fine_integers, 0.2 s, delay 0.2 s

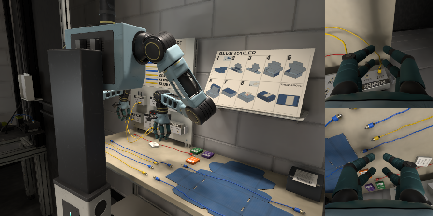R 317 -97 145, 0 0 -100, 46 89 0, 15, tips 19 -15 131, 19 16 131, -19 16 131, -19 -15 131. L 498 348 145, 13 19 -97, 19 96 22, 15, tips 18 16 131, 19 -16 131, -19 -15 131, -19 16 131. Base. Camera -543 -637 520, 83 52 -21, 54 -84 2
31681,-9731,14468,7387,30532,-21,1510,1884,-1536,13086,1857,1594,13084,-1857,1555,13081,-1857,-1512,13080,49760,34843,14458,3099,30015,3153,1515,1834,1578,13105,1857,-1558,13110,-1857,-1549,13110,-1857,1576,13104,0,0,0

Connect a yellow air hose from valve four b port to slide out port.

30358,-7975,13112,13576,28343,28,1488,1886,-1483,13087,1857,1601,13080,-1857,1579,13090,-1857,-1485,13079,38332,36110,14514,-1104,30980,1705,1531,1821,1576,13126,1857,-1544,13093,-1857,-1618,13150,-1857,1577,13096,-2,0,1
